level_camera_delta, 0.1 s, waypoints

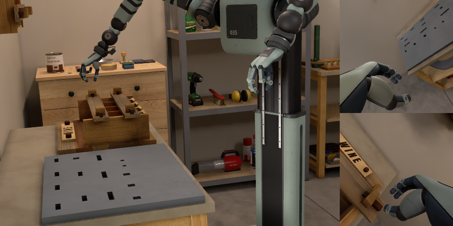R -364 343 2168, -1 100 0, -97 -1 -25, 23, tips 12 22 104, 20 57 105, 5 57 105, -9 33 55. L 245 270 1393, 0 100 -1, 85 0 53, 35, tips 13 -16 104, 20 -63 105, 5 -63 105, -8 -34 55. Base. Camera 540, -1 23 97, 100 5 0

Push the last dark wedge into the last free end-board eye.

R530449506499500499500t500500500i500500500m500500500r500500500 L501500500500501500499t499499500i500500500m500501500r500500499 B500500500
